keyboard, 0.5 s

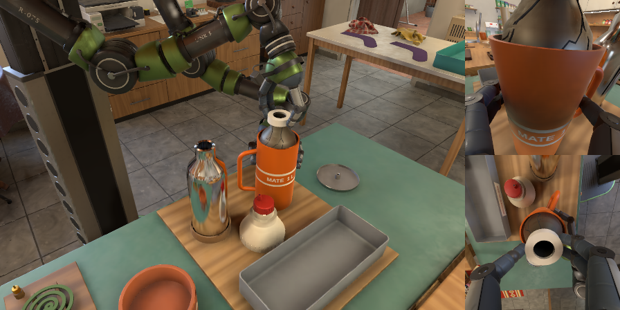R 108 383 679, 0 100 0, -62 0 79, 48, tips 0 -32 145, 12 33 147, -12 33 147. L 106 517 684, -5 19 -98, -100 0 5, 96, tips 0 55 145, 12 -58 146, -12 -58 146. Base. Camera 1520, -1 59 81, 100 1 0

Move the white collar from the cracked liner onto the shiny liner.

R> a59 r27 s33 x15 L> x15
